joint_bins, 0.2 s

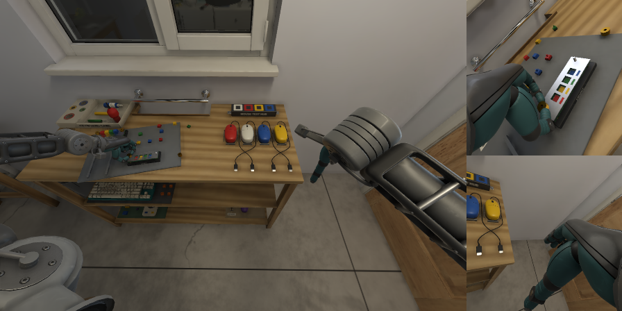R joints 97 16 -84 90 -119 88 -106, 578 39 236, 0 0 -100, 100 0 0, 96, tips 15 -12 123, 21 106 124, 4 106 125, -13 107 122. L joints 49 125 -91 109 105 -13 -2, 267 676 27, 0 -1 -100, -94 -34 1, 5, tips 19 -32 106, 18 -60 108, 6 -45 62, -10 -43 56. Torso joints 388. Camera 216 49 625, 46 40 -80, 66 -76 0

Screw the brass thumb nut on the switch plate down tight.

128 128 128 128 128 128 128 255 128 128 128 128 128 128 128 128 128 128 128 128 148 127 119 123 151 115 86 0 127 127 128 128 128 128 128 128 128 128 128 128 128
